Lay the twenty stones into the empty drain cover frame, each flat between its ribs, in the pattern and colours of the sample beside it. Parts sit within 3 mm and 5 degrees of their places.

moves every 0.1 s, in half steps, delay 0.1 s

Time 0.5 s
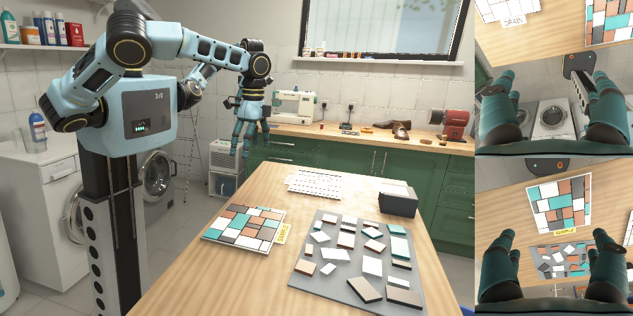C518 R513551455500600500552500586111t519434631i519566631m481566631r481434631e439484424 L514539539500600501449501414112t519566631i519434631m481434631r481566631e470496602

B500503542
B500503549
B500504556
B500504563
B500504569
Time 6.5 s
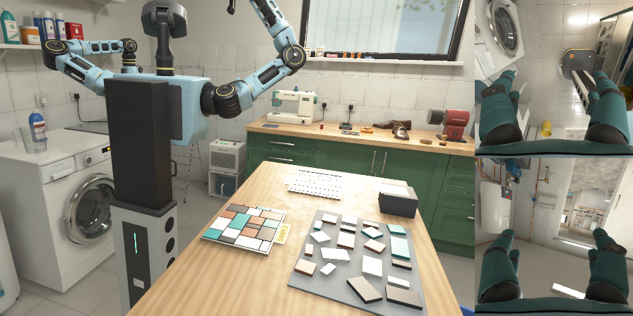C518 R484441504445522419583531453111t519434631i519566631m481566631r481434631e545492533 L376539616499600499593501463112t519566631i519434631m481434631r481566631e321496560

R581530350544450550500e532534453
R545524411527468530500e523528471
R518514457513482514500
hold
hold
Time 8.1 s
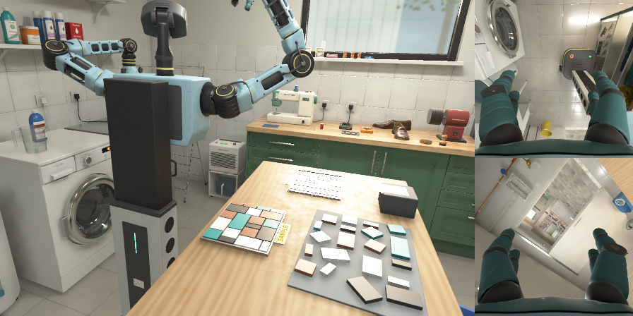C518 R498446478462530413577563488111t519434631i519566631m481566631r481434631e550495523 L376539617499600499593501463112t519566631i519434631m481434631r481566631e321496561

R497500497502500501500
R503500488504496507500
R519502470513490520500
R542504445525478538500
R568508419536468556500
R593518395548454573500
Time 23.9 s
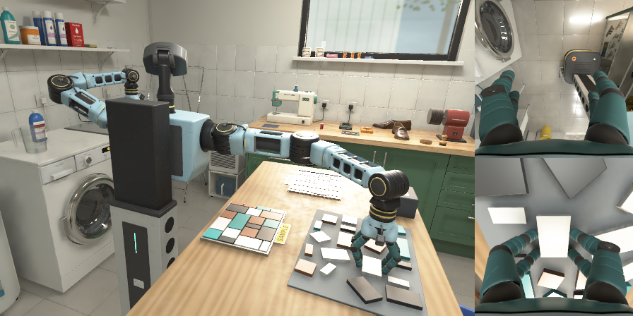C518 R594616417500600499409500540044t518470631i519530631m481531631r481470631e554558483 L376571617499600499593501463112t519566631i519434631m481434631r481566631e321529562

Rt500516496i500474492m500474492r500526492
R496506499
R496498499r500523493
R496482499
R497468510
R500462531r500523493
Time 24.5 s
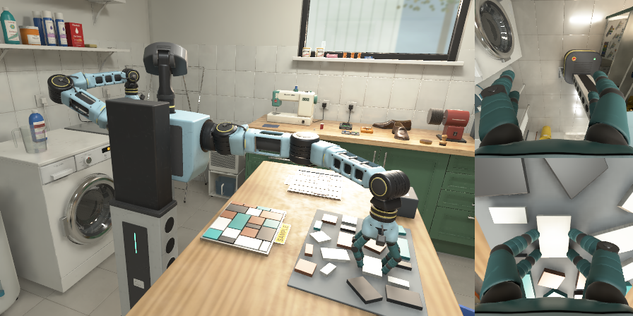C518 R594616417500600500409500540040t518472630i519528631m481528630r481472631e554559483 L376571617499600499593501463112t519566631i519434631m481434631r481566631e321529561

R503466563501498498500
R508474591
R510480613e521470614
R512484624500498500500e515476620
R512488628
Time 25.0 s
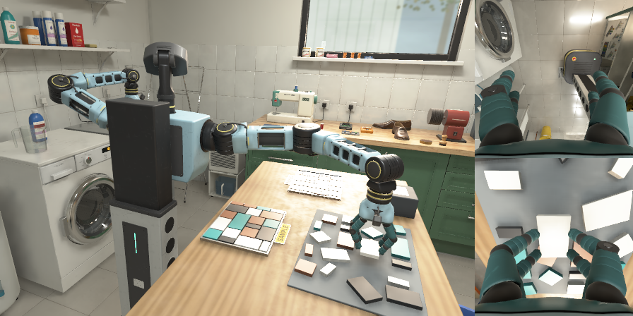C518 R596609430502600499408502540040t518472630i519528631m481528630r481472631e559553498 L376571617499600500593501463112t519566631i519434631m481434631r481566631e321529562

R512490630
R513492632502498501500
R513492632
R513494632
R513496632500498500500
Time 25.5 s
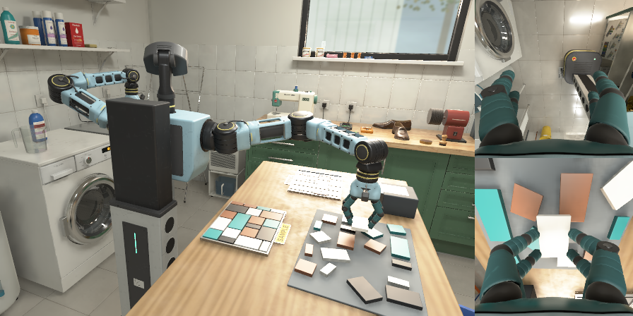C518 R600607457503600499408503539040t518472630i519528631m481528630r481472631e558548523 L376571617499600500593501463112t519566631i519434631m481434631r481566631e321529561

R514496630
R515498633
R516498631500498500500
R514500630
R514502630
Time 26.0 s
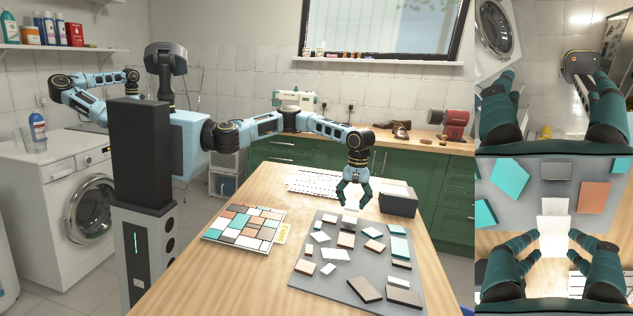C518 R604606485503600498407503538040t518472630i519528631m481528630r481472631e550546543 L376571617499600500593501463112t519566631i519434631m481434631r481566631e321529561

R512502630502498499500
R514504630
R514504630501498498500
R514506630501498498500
R512508630
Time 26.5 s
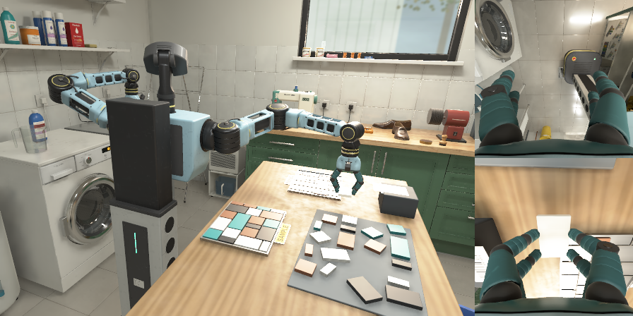C518 R608607513504600498407504537040t518472630i519528631m481528630r481472631e540547556 L376571617499600500593501463112t519566631i519434631m481434631r481566631e321529561

R512510628
R512510628501498498500
R513512624
R512514615501498498500
R508516598
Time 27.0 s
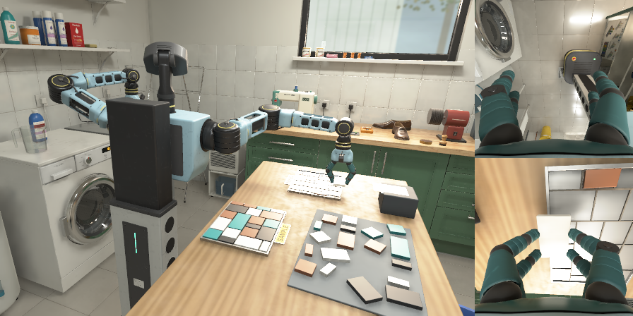C518 R612609541505600497407505536040t518472630i519528631m481528630r481472631e533550563 L376571617499600499593501463112t519566631i519434631m481434631r481566631e321529561

R504518576502498499500
R501516548
R497512524
R496506507
R496504499
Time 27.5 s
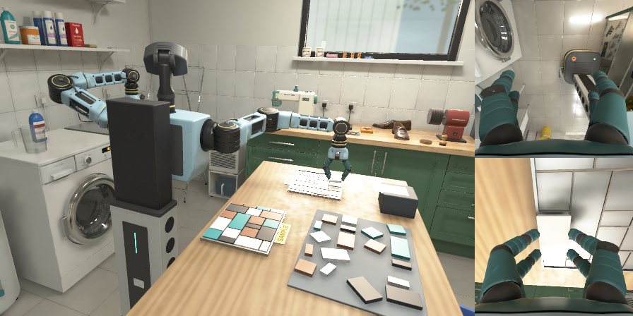C518 R614612557505600498406505535040t518472630i519528631m481528630r481472631e532553564 L376571617499600499593501463112t519566631i519434631m481434631r481566631e321529561

hold
hold
hold
R495500496
R493502494
R493508494
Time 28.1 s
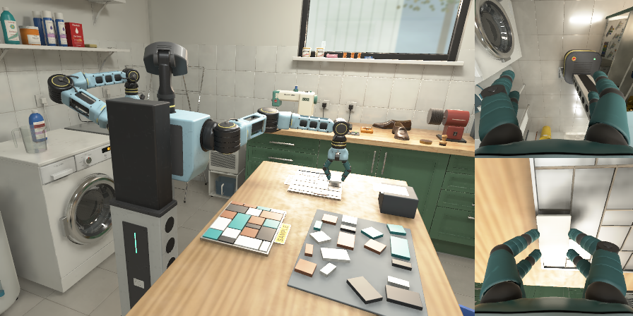C518 R614613557505600498406505535040t518472630i519528631m481528630r481472631e532553564 L376571617499600499593501463112t519566631i519434631m481434631r481566631e321529561

R495514495t500511497i500481495m500482495r500518495
R495514496t500504499i500494499m500494499r500506499
R495510496t500499500i500501500m500501500r500499500
Rt500497500i500503500m500503500r500497500
Rt500495500i500505500m500505500r500495500
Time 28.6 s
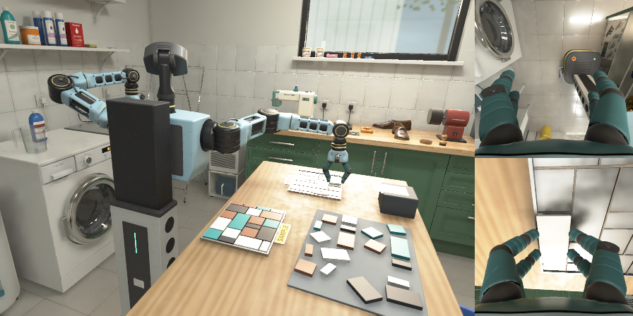C518 R614615556505600498406505535042t518471630i519529631m481529631r481471631e532554565 L376571617499600499593501463112t519566631i519434631m481434631r481566631e321529561

R494498498t500494500i500505500m500505500r500494500
Rt500496500r500496500
R496498499i500502500
hold
R495498496
hold
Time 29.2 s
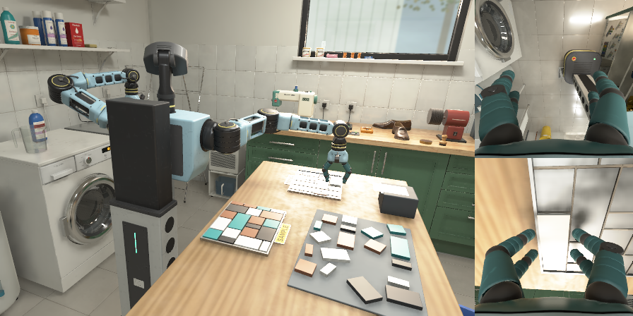C518 R614615556505600498406506535053t518465630i519535631m481535631r481465631e532554565 L376571617499600499593501463112t519566631i519434631m481434631r481566631e321529561

hold
hold
R496486499
R493472494t500506500i500494500m500494500r500506500
R486466477t500501500i500498500m500498500r500502500
R475468454t500507500i500489499m500489499r500511499
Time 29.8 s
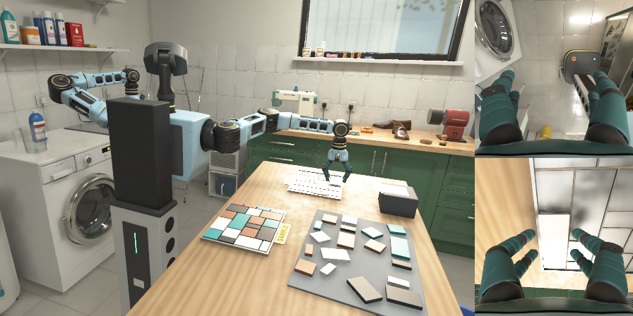C518 R614614556505600498406506535053t518465630i519535631m481535631r481465631e532553565 L376571617499600499593501463112t519566631i519434631m481434631r481566631e321529561

R463474425499502502500i500495500m500495500r500505500
R451480399i500495500
R443484383t500504501i500496501m500496501r500504501
R439488375499502502500t500504501
R438490371t500501500i500499500m500499500r500501500
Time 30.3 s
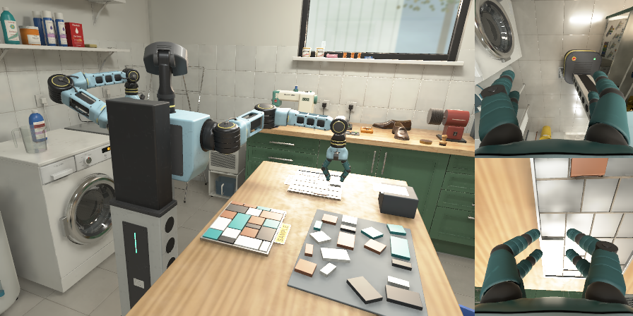C518 R607608541505600499407505535037t518473631i519526631m481527631r481473631e529549566 L376571617499600499593501463112t519566631i519434631m481434631r481566631e321529561

R438494371499502504500t500508498i500488497m500489497r500511497e526502482
R437496368499502504500t500501500i500498500m500499500r500501500e534504476
R437498368501502504500t500506499i500491498m500491498r500509498
R437500368t500498501i500504501m500503501r500497501
R438502371499502504500
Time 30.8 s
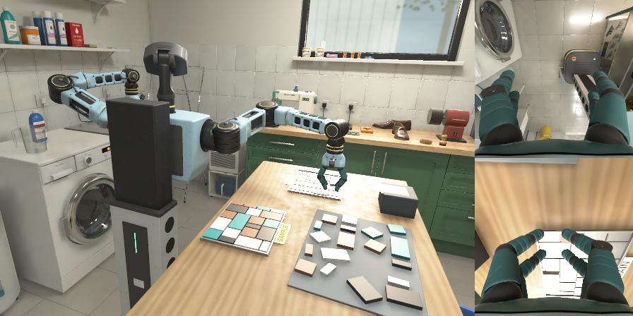C518 R594606514504600499407504537025t518478631i519519630m481521630r481480630e532546563 L376571617499600499593501463112t519566631i519434631m481434631r481566631e321529561

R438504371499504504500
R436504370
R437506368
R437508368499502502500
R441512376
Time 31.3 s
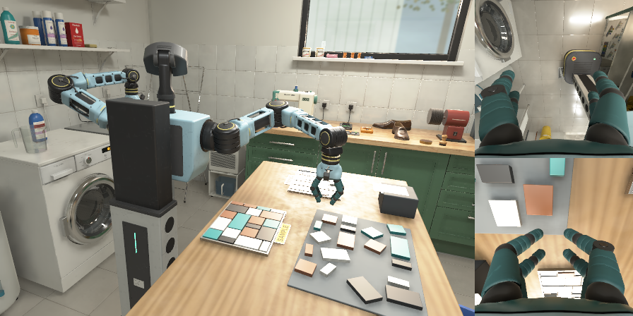C518 R582607487502600500408502538029t518477631i519523631m481523631r481478631e542544553 L376571617499600499593501463112t519566631i519434631m481434631r481566631e321529561

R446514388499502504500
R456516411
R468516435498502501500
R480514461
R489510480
